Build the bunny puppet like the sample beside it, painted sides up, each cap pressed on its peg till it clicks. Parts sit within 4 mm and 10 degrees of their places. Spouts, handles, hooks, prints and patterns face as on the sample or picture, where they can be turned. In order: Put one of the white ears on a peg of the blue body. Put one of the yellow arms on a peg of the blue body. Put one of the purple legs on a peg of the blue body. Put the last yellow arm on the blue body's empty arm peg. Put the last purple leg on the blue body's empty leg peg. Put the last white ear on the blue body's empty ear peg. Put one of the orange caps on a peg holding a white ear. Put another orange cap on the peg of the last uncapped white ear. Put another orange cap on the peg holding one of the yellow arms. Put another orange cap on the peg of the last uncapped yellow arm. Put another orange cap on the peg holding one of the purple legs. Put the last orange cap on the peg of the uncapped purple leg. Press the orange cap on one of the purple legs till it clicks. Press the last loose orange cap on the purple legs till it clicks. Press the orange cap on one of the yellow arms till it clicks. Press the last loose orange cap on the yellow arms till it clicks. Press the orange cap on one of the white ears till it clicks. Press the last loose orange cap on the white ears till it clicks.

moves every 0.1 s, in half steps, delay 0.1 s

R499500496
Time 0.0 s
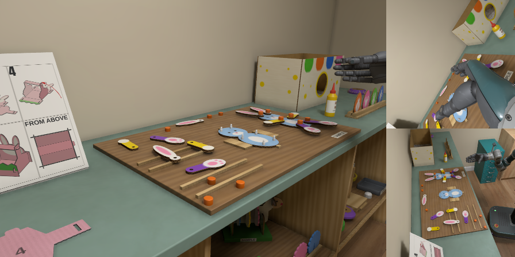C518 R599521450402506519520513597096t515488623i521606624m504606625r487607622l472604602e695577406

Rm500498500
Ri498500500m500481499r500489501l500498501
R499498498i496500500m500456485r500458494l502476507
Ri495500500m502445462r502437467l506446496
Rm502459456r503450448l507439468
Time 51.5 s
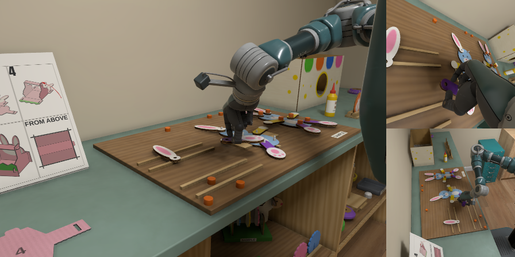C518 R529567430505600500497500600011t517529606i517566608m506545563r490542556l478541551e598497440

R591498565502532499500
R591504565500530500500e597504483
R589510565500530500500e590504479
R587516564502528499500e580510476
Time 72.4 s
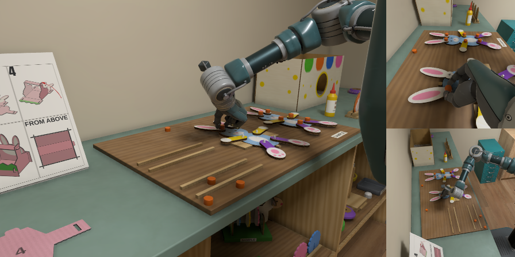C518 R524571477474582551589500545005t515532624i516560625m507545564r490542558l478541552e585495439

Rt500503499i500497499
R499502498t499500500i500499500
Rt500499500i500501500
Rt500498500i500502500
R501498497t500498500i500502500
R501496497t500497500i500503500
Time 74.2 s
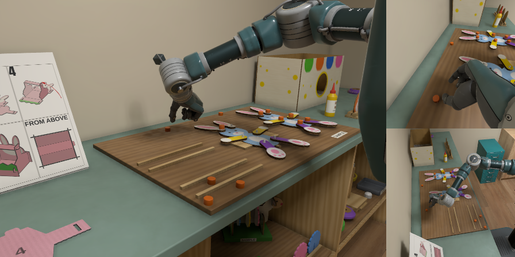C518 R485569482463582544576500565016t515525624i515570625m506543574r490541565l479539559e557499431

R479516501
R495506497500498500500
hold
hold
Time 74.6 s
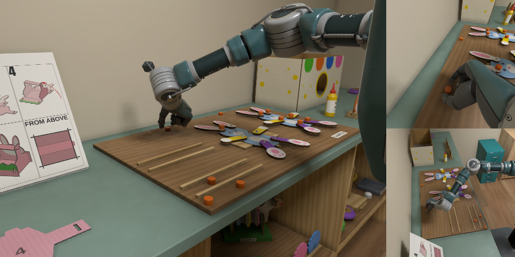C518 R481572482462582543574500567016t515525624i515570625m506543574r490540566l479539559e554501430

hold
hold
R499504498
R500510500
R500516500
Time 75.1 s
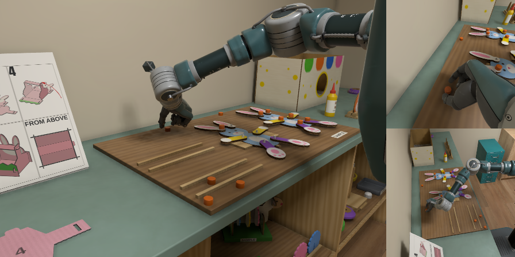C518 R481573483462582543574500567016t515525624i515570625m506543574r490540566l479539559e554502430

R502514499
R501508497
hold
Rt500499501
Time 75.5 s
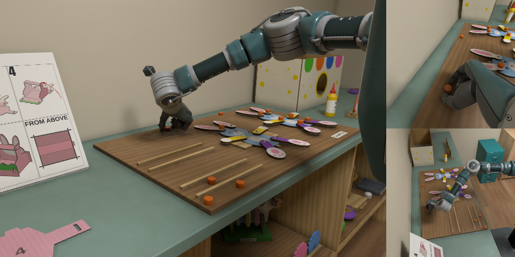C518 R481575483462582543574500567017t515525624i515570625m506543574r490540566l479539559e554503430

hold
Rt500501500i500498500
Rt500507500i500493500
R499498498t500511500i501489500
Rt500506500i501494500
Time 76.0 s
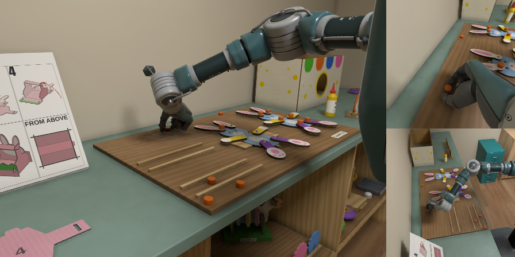C518 R481575483462582543574500567009t515530625i515564625m506543574r490540566l479539559e554503430

Rt500506499i501496499m500500499r500500499l500501499
Rt500505498i500496498m500500497r500500497l500500498
Ri500496499l500500497
Rm500500497r500500497
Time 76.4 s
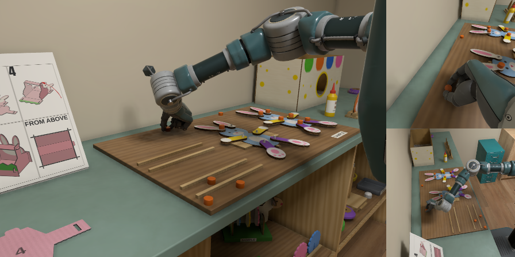C518 R481575483462582543574500567005t515533624i515562625m506544571r490540563l479539557e554503430

Rm500500497r500501498l500501498
Rr500501498
hold
hold
R509482497
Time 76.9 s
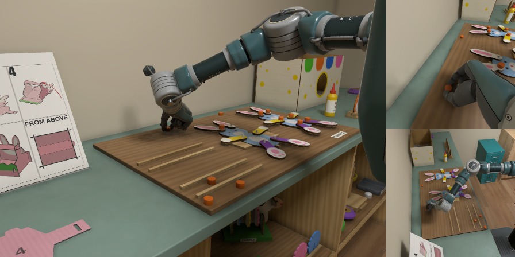C518 R481575483462582543574500567005t515533624i515562625m506544569r490541561l478540555e554503430

R523464499500502500500
R552452499500508500500
R580454499500512500500
R601466500500516500500
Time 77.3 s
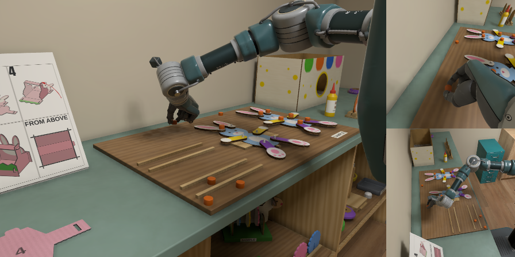C518 R494566483464582545578500562005t515533624i515562625m506544569r490541561l478540555e563496434

R608478502500518500500
R610492502500518500500i501495499m500500499
R609500500500518500500t501505499i501494498r500501499l500500499
R609510500499516498500m500500498r500501498l500501498
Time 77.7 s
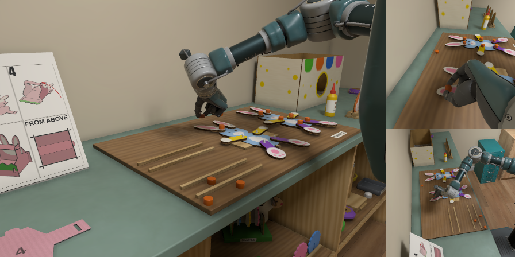C518 R517565484470582549586500552005t515532624i516561625m507544568r490541560l478540555e581492439

R602514502499514498500t501506499i501493498m500500498
R578518501500512500500t501505499i500496499e552500504
R552518499500508500500t501504499i500497499l501500500
R525512498m500500501r500500501
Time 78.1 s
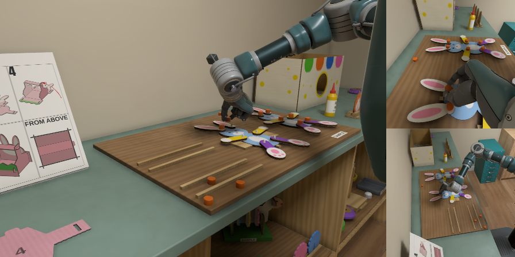C518 R532568485473582551589500546005t515532624i515561625m507544566r490542559l478541553e593492440

Rl501499501
hold
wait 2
R501502497
R502504499
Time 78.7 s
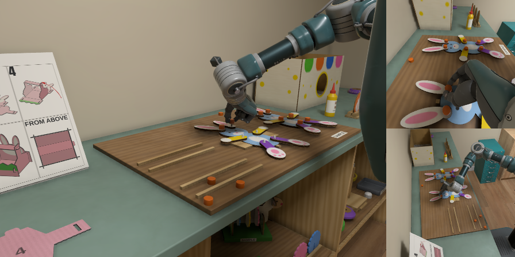C518 R532569485474582551589500546005t516533624i515562625m507544567r490542560l479540554e593492440

R500506500
R499508498
R499508498
R501504497
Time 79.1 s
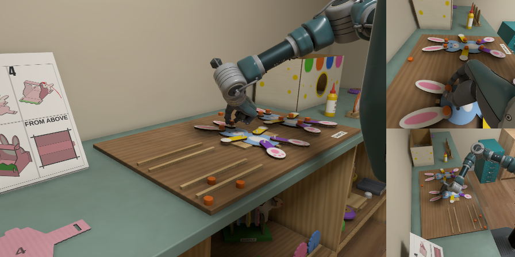C518 R533571485474582551589500546005t516533624i515562625m507544567r490542560l479540554e593493440

hold
hold
hold
R499500498t500502500i500498500
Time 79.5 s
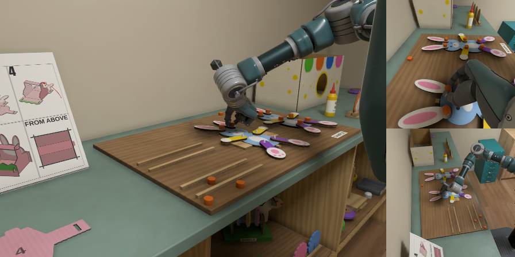C518 R533571485474582551589500546005t516532624i515562625m507544567r490542560l479540554e593493440

Rt499500500i500500501
Rt500499500i500501500
Rt500498500i500502500
Rt500498500i500502499
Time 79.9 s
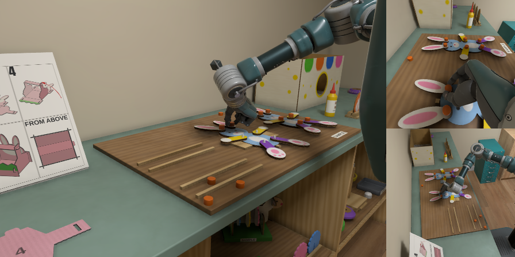C518 R533571485474582551589500546007t515531624i515563625m507544567r490542560l479540554e593494440

R501496496t500497500i500503500
R501492496t500494500i500504500m500500502r500500502l500500502
R500486500i500504500m500501503r500498503l500499504
R499478511500498500500m500501503r500498503
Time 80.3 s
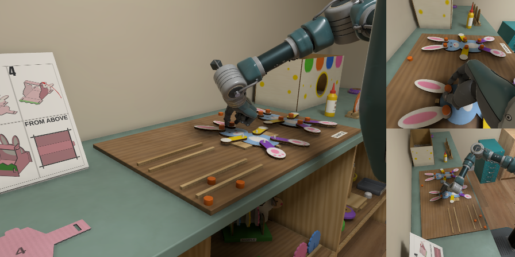C518 R533570485474582551589500546014t515527624i516567625m507544568r490541561l479540556e593493440

R498470526500496500500m500500502r500499503
R497468554502492499500m500500502l500500502
R495472582502488499500i500501500r500500502
R495484599500486500500m499500502
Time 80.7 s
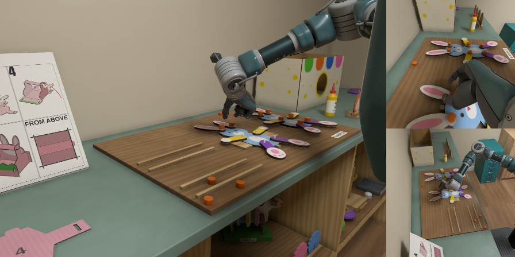C518 R532565494472582550587499549017t515525624i516569625m507544571r490540565l479539559e595491440

R494494603500484500500r500500501
R492504604500482500500
R492512604503482501500m500499501
R494522597503484501500
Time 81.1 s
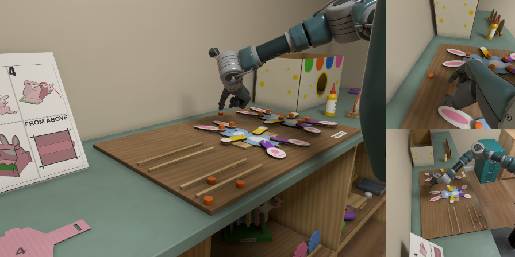C518 R531565516467582546581500559017t515525624i516570625m506544573r490540566l478539560e591495440

R495530586502486499500m500500501
R497528560502488499500m500500501
R497524537
R499512515501498502500
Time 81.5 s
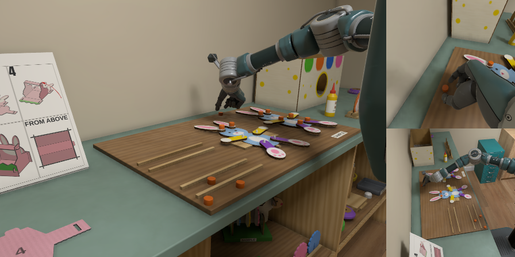C518 R530570532463582543575499566017t515525624i516570625m506544574r490540566l478539560e584503440

hold
hold
hold
R501506497
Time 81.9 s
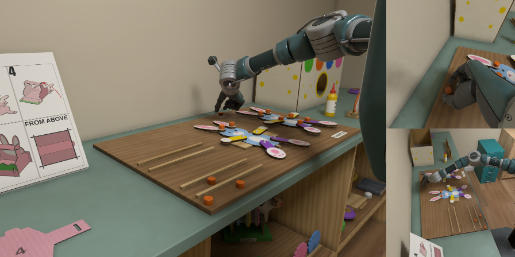C518 R529572534462582543575500567017t515525624i516570625m506543574r490540566l478539560e583504440

R501514497
R501518497
R501516497
hold
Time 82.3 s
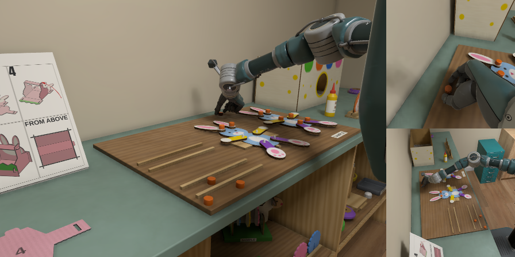C518 R530575534462582543575500567017t515525624i516570625m506543574r490540566l478539560e582506439

R501502496
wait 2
R501498497t499505500i499496500
R501496497t499511500i500490500
Rt499511500i500489500
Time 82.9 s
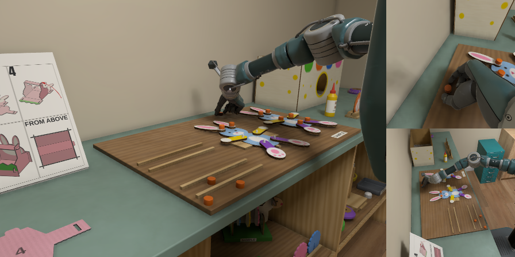C518 R530575534462582543574500567014t516526625i515568625m506543574r490540566l478539560e582506439

Rt499503499i500498499
Rt500506498i501495498m500500497r500501498l500500498
Rt500504498i501497499r500500497l501500497
Ri500497500m500500497
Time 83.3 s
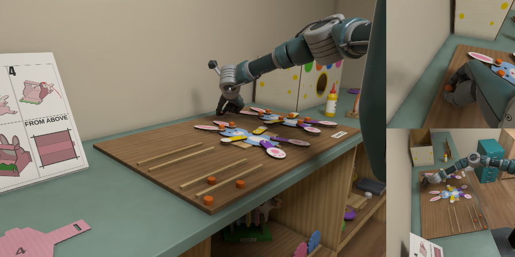C518 R530575534462582543575500567005t515532624i516562625m506544573r490540565l478539559e582506439

Rm500500497r500500497l501501498
Rm500500497l500501498
R501496496
hold
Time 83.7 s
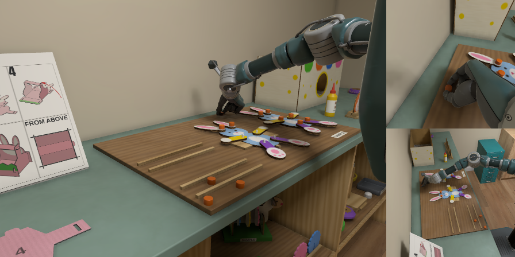C518 R530575534462582543575500567005t515533624i515562625m506544569r490540561l479540555e582506439

R501496496
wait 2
R504480486
R509462470502502499500
R518452439500506500500
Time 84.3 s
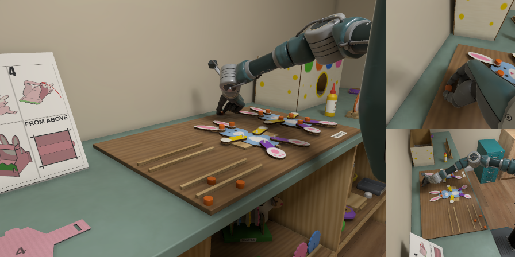C518 R531571532462582544575499566005t515533624i515562625m506544569r490540561l479540555e586502440

R526454413500510500500e571466504
R531462395500512500500e575470498
R532474388500512500500i501496499m500500499r499501499
R533488384498512501500t501505499i501495498l500500499
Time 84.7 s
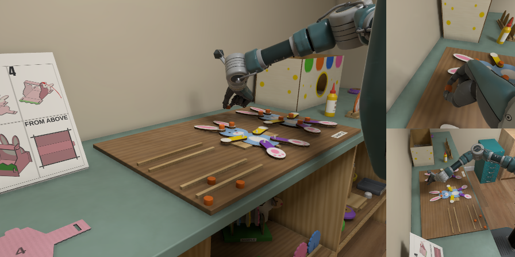C518 R536564515465581546579499561005t515533624i515562625m506544569r490540561l479540555e602495440

R533494384498514501500i501494498m500500498r500501498
R533502384499514498500t501506499m500500498r500501498l500501498
R533508384499514498500m500500497r500501498
R534516386498514501500r500501498l500501498
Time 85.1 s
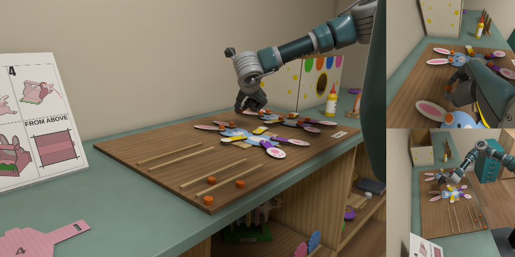C518 R543563491470581550585499553005t516533624i516561625m506544567r490542559l478541554e610494439

R532522393498512501500e512506498
R525524416499510498500
R516522440499506498500
R508514468
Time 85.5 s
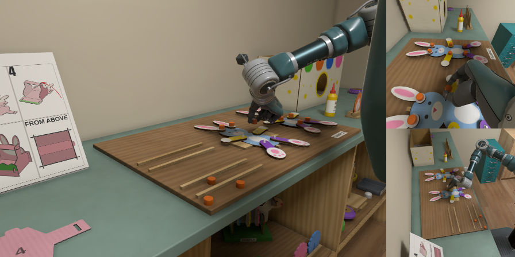C518 R549568471474581552589499546005t516533624i516561625m506544565r490542558l478541552e612495439

Rt500504499i500497499
R501500496t500503499m500500501r500500501l501499501
Rm500500502r500499502l501499502
R499500498
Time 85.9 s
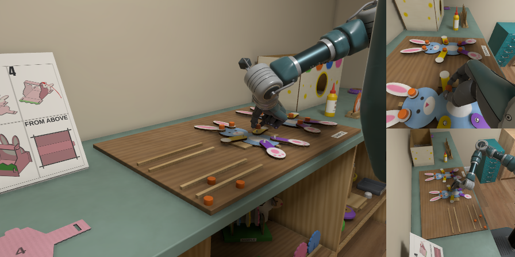C518 R550568469474582551589499546005t516532624i515562625m506544566r490542559l479540553e612496439

R498502501m500500502
R498506501
R498508501
R498508501
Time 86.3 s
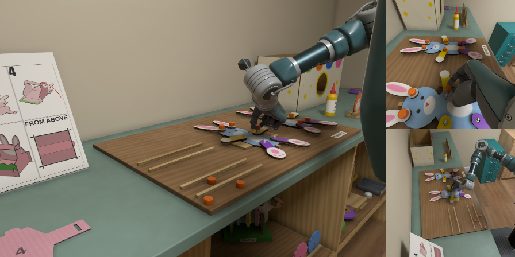C518 R550570470474582551589499546005t516532624i515562625m506544567r490541560l479540554e611496439

R499508498
R499506496
R501504496
hold
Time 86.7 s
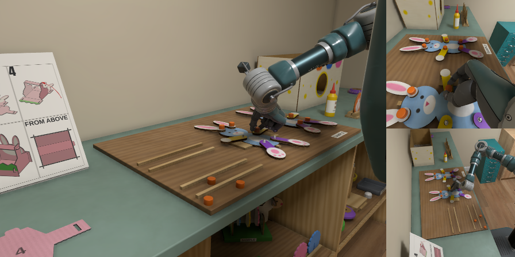C518 R550571470474582551589499546005t516532624i515562625m506544567r490541560l479540554e611497439

hold
hold
R499498498
hold
R500500500
hold
R499500498
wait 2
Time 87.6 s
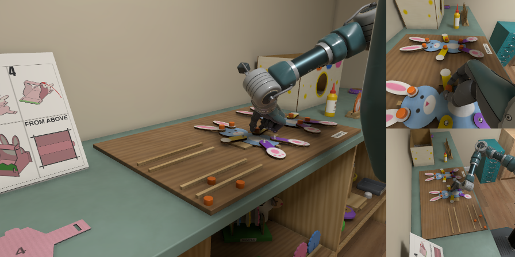C518 R550571470474582551589499546005t516532624i515562625m506544567r490541560l479540554e611497439

R499500498t500502500i500498500
R499502498t500499500i500499500
Ri500501500
R499500498t500498500i500502500
R499496498t500498500i500503500
Rt500497500i500503500
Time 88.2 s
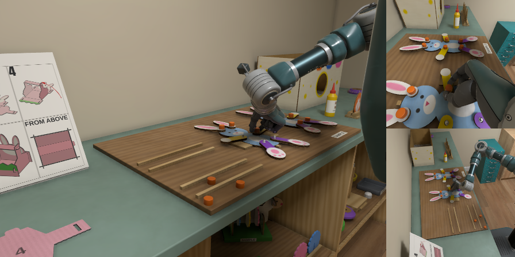C518 R549572470474582551589499546008t516531624i516563625m506544568r490541560l479540554e610497439

R501492497t500495500i500504500m500500502r500500502l500500502
R498486494t500495500i500504500r500500503l500499504
R492474482500498500500t499496500m500500502r500500503l500499504
R481466462500494500500m500500502
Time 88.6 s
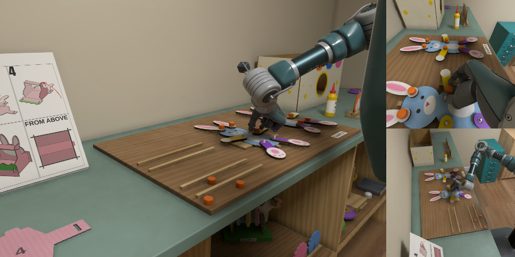C518 R549570470474582551589499546015t516526624i516568625m506544569r490541562l479540557e611496439

R465464432500488500500m500500502r500500502l500500502
R452468406499484498500m500500502r500500502
R445476392497480497500m500500502e437486506
R442486389497478497500m500500502r500499501e422486505
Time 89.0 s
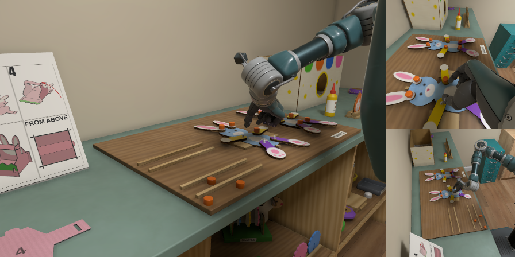C518 R541563454470582548584499554017t515524624i516569625m506544572r490541564l478539559e602493440

R442494389497478499500m500500502r500499501
R442500389496476499500e401486493
R442504389495476497500e382466480
R441506387497476497500e367454466
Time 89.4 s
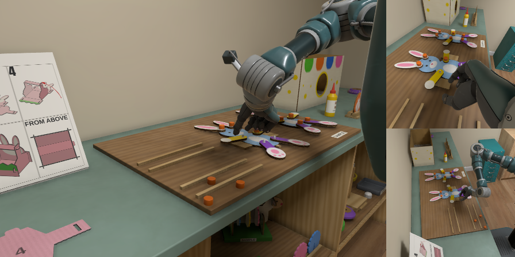C518 R529562431463584540574500567017t515524624i516569625m507543574r490540566l478539559e580489438

R444512388497478497500e370468459
R445518390497478497500e373476447
R446526394497478497500e382496442
R448530399497480497500e397520443
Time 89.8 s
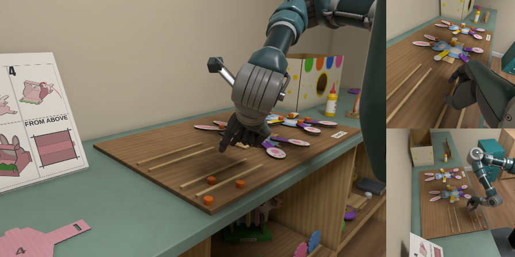C518 R517565408460585533562499579017t515524624i516569625m507543574r490540566l478539559e552485427

R459532421497486499500e424532456
R474526447497490499500
R487514473
hold
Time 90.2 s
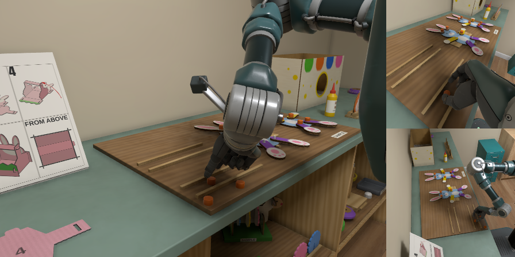C518 R509572393458587527554500584017t515524624i516569625m507543574r490540566l478539559e541490420

hold
hold
R501506502
R501514504
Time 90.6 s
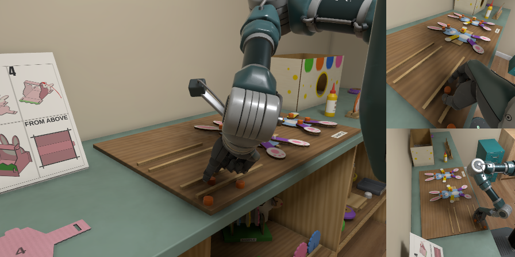C518 R509572393458587527554500584017t515524624i516569625m507543574r490540566l478539559e541490420

R503518501
R502516499
R499510498
hold
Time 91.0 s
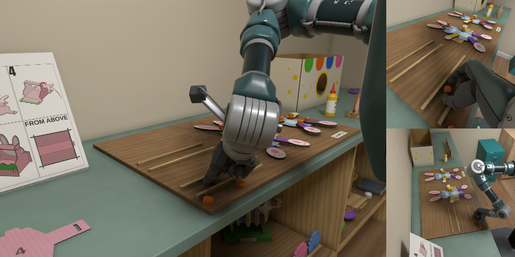C518 R509575393458587527554500584017t515524624i516569625m507543574r490540566l478539559e540492420

R499502498
hold
Rt500501500i499499500
R499498498t500507500i500493500
R499496498t500511500i501490500
